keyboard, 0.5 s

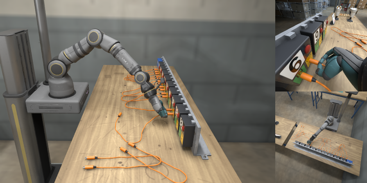R 155 524 929, 61 77 17, -3 24 -97, 0, tips 14 32 90, 16 47 92, 6 37 53. Base. Camera 1422, 1 40 92, 100 -3 0

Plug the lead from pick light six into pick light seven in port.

> a58 r32 s2 k1 q6 z23 thumb -2 -17 2 index -3 17 1 middle 0 -1 7
